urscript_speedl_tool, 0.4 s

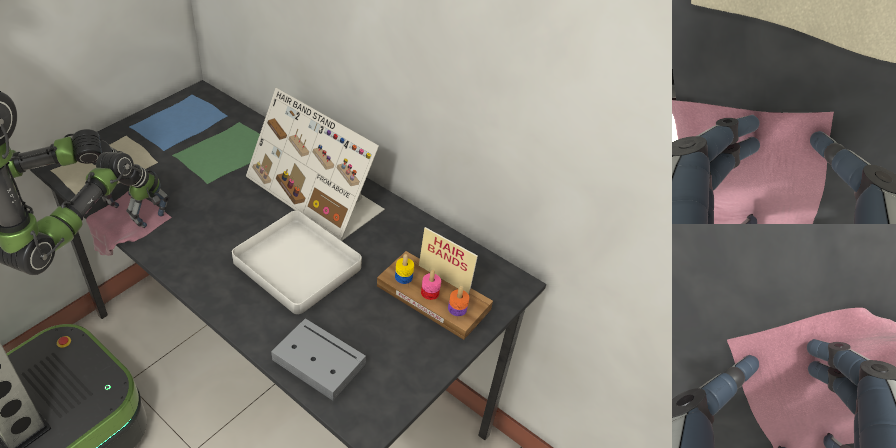R -554 1413 1527, -3 100 -2, -75 -4 -66, 46, tips 0 -33 146, 12 30 147, -12 30 146. L -660 1415 1618, -3 100 -4, 64 5 76, 48, tips 0 34 146, 12 -32 147, -12 -30 146. Base. Camera 2214, 0 69 73, 100 0 0

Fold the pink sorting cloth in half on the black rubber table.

speedl(in_tool([-0.002, -0.001, 0.020, 0.00, 0.00, 0.00]), a=5) # right
rq_move(163) # right
set_thumb([0.000, 0.000, 0.000]) # right
set_index([0.000, 0.000, 0.000]) # right
set_middle([0.000, 0.000, 0.000]) # right
speedl(in_tool([-0.001, 0.001, 0.021, 0.00, 0.00, 0.00]), a=5) # left
rq_move(162) # left
set_thumb([0.000, -0.003, -0.001]) # left
set_index([0.000, 0.000, 0.000]) # left
set_middle([0.000, 0.000, 0.000]) # left
set_base([0.000, 0.000, 0.000])
